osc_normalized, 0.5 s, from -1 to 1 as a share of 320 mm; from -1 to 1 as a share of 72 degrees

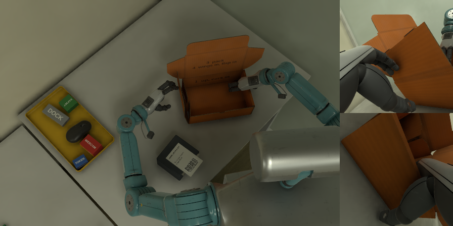R 593 -85 776, 38 5 -92, -1 100 5, 63, tips 14 10 124, 21 93 124, 4 82 125. L 566 214 848, 30 -70 -65, -55 43 -71, 69, tips 15 -5 125, 21 -89 125, 4 -89 125. Base. Camera -79 329 2180, 40 -7 -92, -18 -98 -1

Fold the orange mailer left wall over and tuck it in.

[0.000, 0.000, 0.000, 0.000, 0.000, 0.000, 0.14, 0.001, 0.003, 0.003, -0.001, -0.031, -0.002, 0.000, 0.000, 0.000, 0.028, -0.187, 0.023, 0.196, -0.064, -0.154, -0.46, 0.000, 0.000, 0.000, 0.000, 0.000, 0.000, 0.000, 0.000, 0.000, 0.000, 0.000, 0.000]
